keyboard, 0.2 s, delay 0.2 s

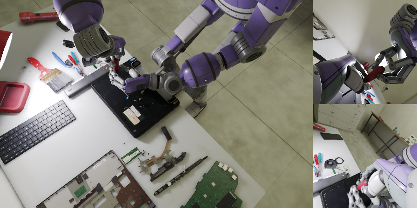R -101 632 486, 5 100 -5, 30 3 95, 11, tips 12 35 122, 24 58 124, 6 64 124, -10 37 58. L -104 681 486, -80 2 60, 60 5 80, 10, tips 16 -30 125, 21 -55 126, 4 -54 125, -9 -34 100. Base. Camera 788, 7 89 45, 100 -8 0

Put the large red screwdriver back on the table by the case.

R> x11 L> x1
